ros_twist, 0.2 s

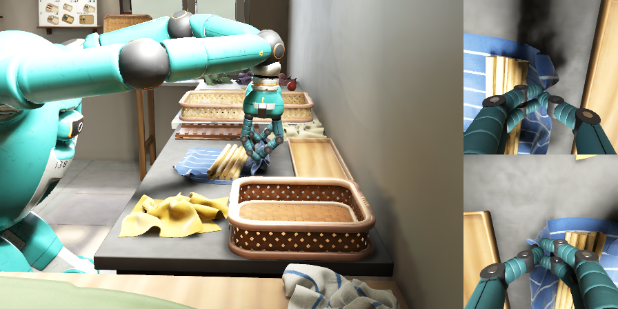R 624 -116 63, -5 0 -100, -100 1 5, 0, tips 0 -4 142, 12 6 146, -12 1 143. L 628 71 60, -5 0 -100, 100 -1 -5, 0, tips 0 5 143, 12 -6 145, -12 -7 145. Base. Camera 609 -1269 391, -4 96 -27, 100 4 0

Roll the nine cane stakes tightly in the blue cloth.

right_twist: {linear: {x: -0.002, y: 0.001, z: 0.007}, angular: {x: 0.00, y: 0.00, z: 0.00}}
right_gripper: {position: 0.000}
right_thumb: {thumb_x: 0.000, thumb_y: 0.000, thumb_z: 0.000}
right_index: {index_x: 0.000, index_y: 0.000, index_z: 0.000}
right_middle: {middle_x: 0.000, middle_y: 0.000, middle_z: 0.000}
left_twist: {linear: {x: -0.002, y: 0.001, z: 0.008}, angular: {x: 0.00, y: 0.00, z: 0.00}}
left_gripper: {position: 0.000}
left_thumb: {thumb_x: 0.000, thumb_y: 0.000, thumb_z: 0.000}
left_index: {index_x: 0.000, index_y: 0.000, index_z: 0.000}
left_middle: {middle_x: 0.000, middle_y: 0.000, middle_z: 0.000}
cmd_vel: {linear: {x: 0.000, y: 0.000}, angular: {z: 0.00}}
